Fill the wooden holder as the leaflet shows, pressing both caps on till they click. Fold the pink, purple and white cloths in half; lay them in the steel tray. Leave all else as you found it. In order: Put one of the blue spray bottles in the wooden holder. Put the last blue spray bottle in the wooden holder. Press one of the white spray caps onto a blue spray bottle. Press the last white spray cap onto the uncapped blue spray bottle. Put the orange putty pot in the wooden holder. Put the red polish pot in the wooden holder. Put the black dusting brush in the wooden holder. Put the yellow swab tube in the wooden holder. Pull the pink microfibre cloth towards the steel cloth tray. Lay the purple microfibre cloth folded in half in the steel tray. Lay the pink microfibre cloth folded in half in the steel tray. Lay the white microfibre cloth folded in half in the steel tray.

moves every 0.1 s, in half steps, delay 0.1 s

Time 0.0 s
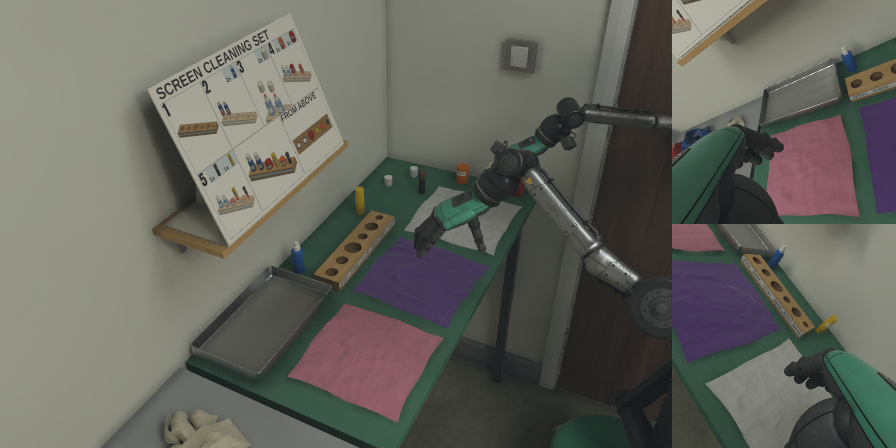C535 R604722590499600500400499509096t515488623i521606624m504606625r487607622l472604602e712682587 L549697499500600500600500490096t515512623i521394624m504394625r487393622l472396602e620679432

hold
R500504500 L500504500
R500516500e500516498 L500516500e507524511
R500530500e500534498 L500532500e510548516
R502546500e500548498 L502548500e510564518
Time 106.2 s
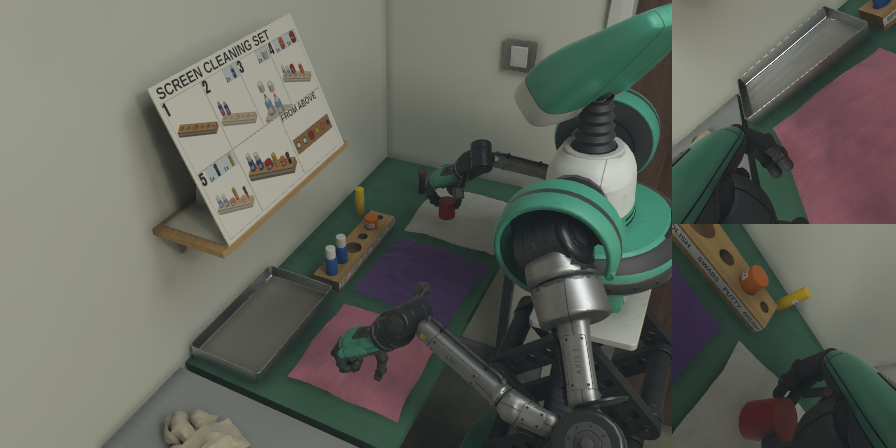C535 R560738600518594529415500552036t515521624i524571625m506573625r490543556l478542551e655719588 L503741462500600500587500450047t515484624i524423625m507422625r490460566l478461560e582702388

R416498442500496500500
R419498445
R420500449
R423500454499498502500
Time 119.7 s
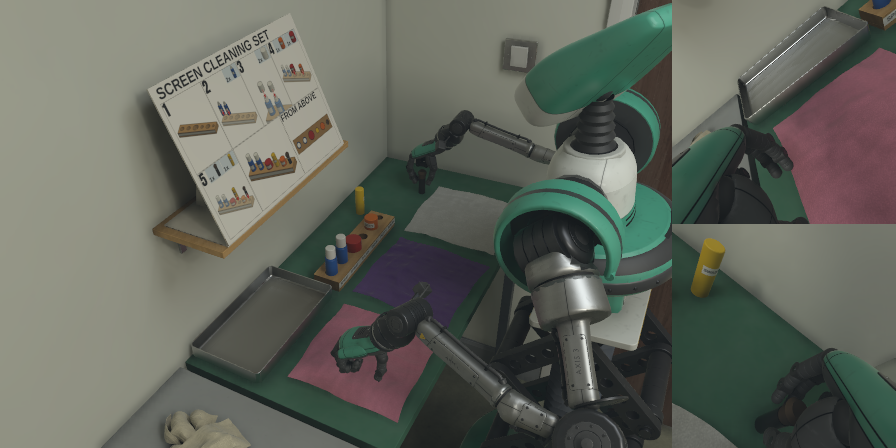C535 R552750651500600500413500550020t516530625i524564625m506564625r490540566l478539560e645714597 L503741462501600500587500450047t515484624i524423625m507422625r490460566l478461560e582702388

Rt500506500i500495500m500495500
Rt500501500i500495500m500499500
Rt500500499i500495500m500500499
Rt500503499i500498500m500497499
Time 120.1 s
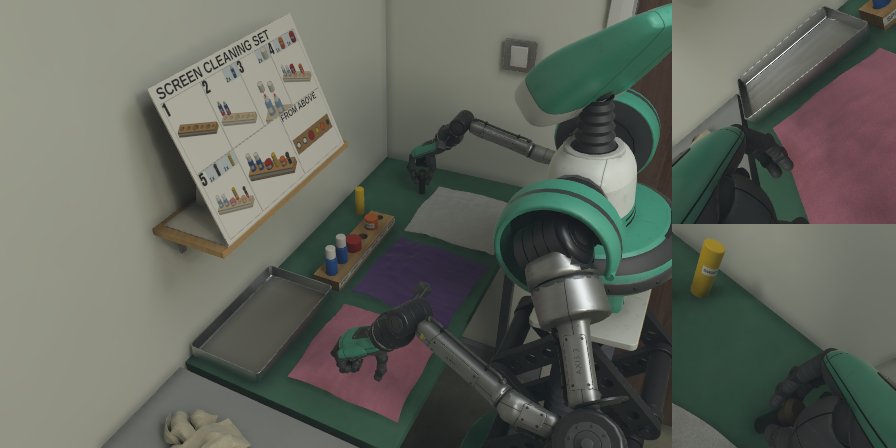C535 R552750651500600500413500550014t515532625i524560626m507562626r490540566l478539560e645714597 L503741462501600500587500450047t515484624i524423625m507422625r490460566l478461560e582702388

Rt501512497i499498499m500494498r500500499l501500499
Rt501517496i499496498m499492498r500500497l501500497
Rt501517495i499495498m499493497
Ri499494498m499492497r500500497l501500497
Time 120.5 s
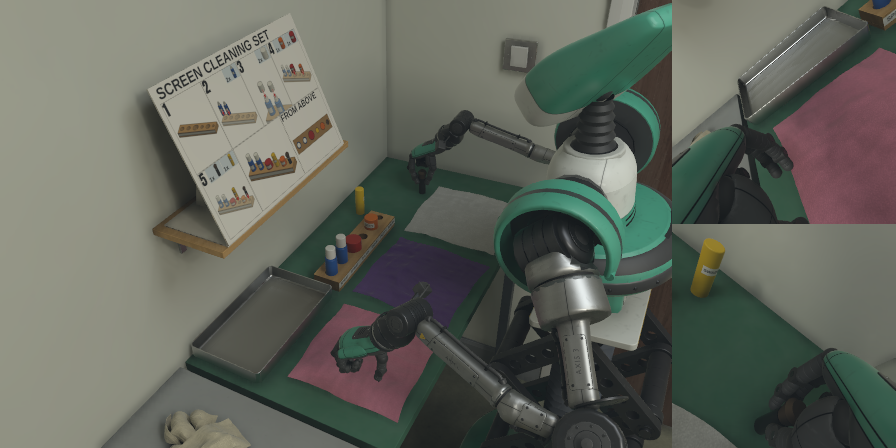C535 R552750651500600500413500550012t515533625i524559626m507562626r490540565l479539559e645714597 L503741462501600500587500450047t515484624i524423625m507422625r490460566l478461560e582702388

Rm500491496r500500497l501500497
hold
Ri498493497r500500497l500500498
Rr500500497l500500498
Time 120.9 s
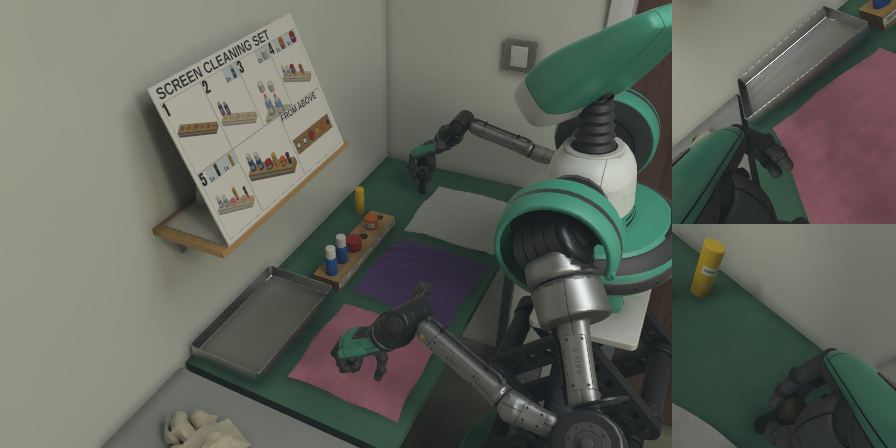C535 R552750651500600500413500550011t515534625i524558626m506562626r490540561l480539555e645714597 L503741462501600500587500450047t515484624i524423625m507422625r490460566l478461560e582702388

Rt501516495m500490496l500500498
R500494500r500501498l500501498
R500486498
R498476499
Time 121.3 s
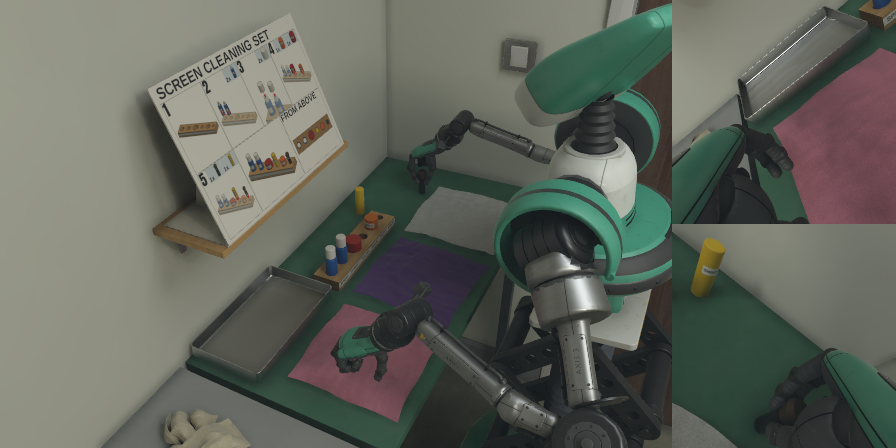C535 R552749651500600500413500550011t515534625i523558625m507562626r490540558l479540553e645714597 L503741462501600500587500450047t515484624i524423625m507422625r490460566l478461560e582702388

R495472495r499501499l500501499
R492472492
R489478488
R483482481r500501499l500501499
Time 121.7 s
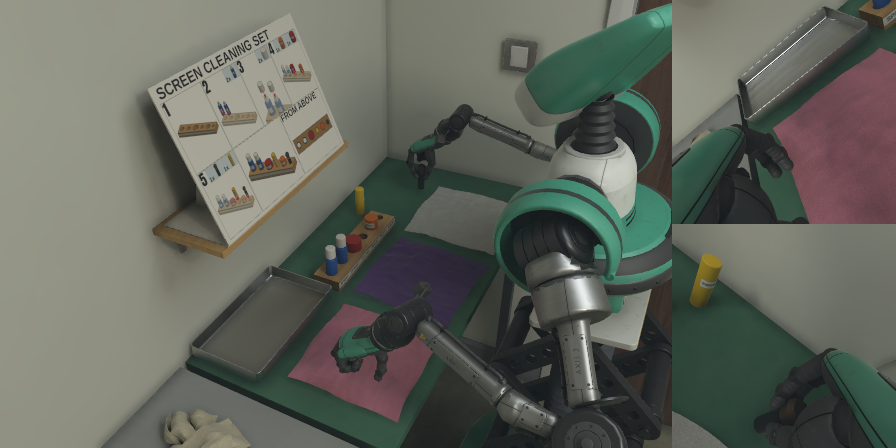C535 R551744649500600500413500550011t515534625i523558625m507562626r490541557l478541552e645713598 L503741462501600500587500450047t515484624i524423625m507422625r490460566l478461560e582702388

R475484473
R466488459
R457490449
R451490442
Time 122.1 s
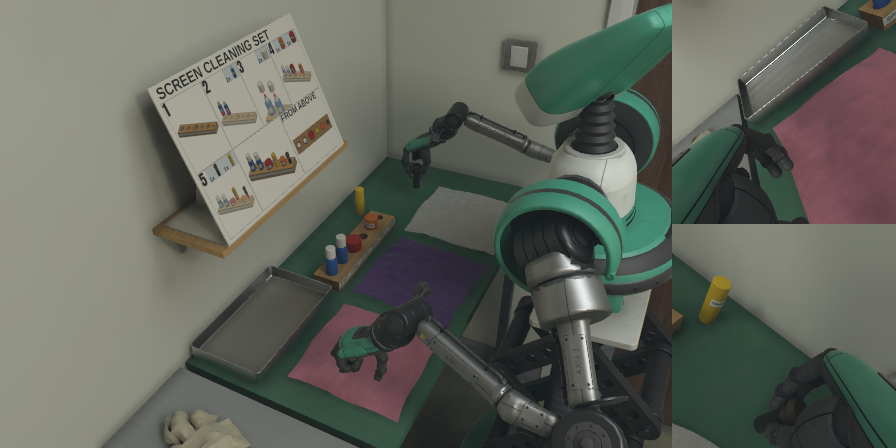C535 R546741644500600500413500550011t515534625i523558625m507562626r490542556l478542551e642713598 L503741462501600500587500450047t515484624i524423625m507422625r490460566l478461560e582702388

R448492438
R448494438
R451496442
R455496447
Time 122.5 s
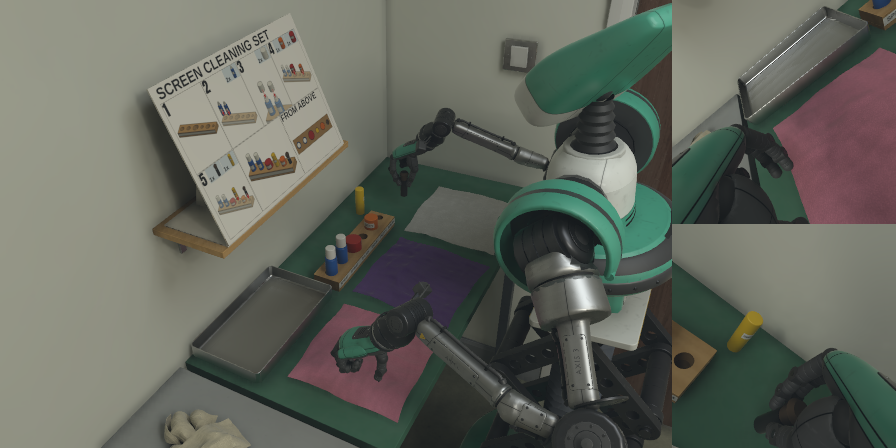C535 R536740632500600500413500550011t515534625i523558625m507562626r490542556l478542551e635716596 L503741462501600500587500450047t515484624i524423625m507422625r490460566l478461560e582702388

R457496450
R460498452
R461498456
R466500461
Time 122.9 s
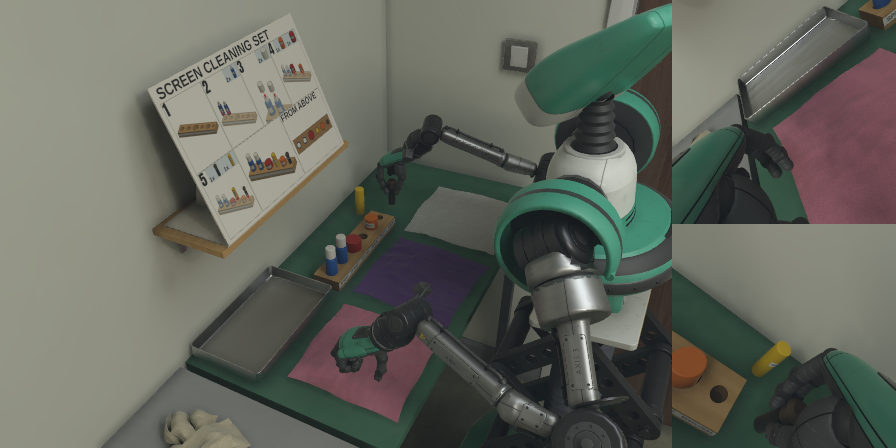C535 R526739620500600500413500550011t515534625i523558625m507562626r490542556l478542551e626718593 L503741462501600500587500450047t515484624i524423625m507422625r490460566l478461560e582702388

R471500466
R477502471
R480502476
R485502481
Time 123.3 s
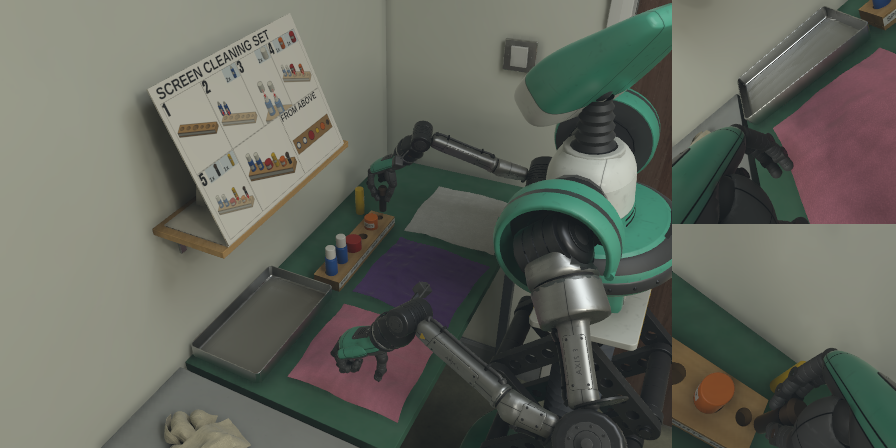C535 R520739613500600500413500550011t515534625i523558625m507562626r490542556l478542551e621719590 L503741462501600500587500450047t515484624i524423625m507422625r490460566l478461560e582702388

R490504484t500516495i499494498m499490496r500501499
R493504489
hold
hold
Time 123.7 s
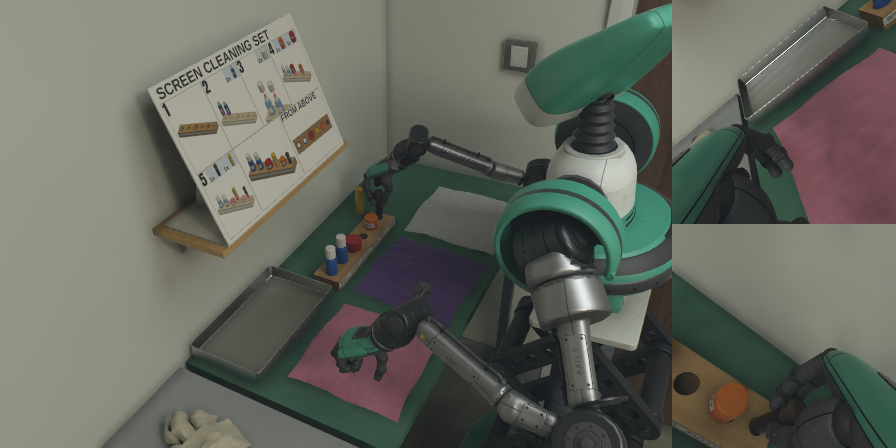C535 R518740610499600500413499550011t515534625i524558625m506562626r490543556l478542551e620719589 L503741462501600500587500450047t515484624i524423625m507422625r490460566l478461560e582702388

Rt500517495
Rt500517494
R502504500502500500500i499493498
R502506500t500518494m500489495
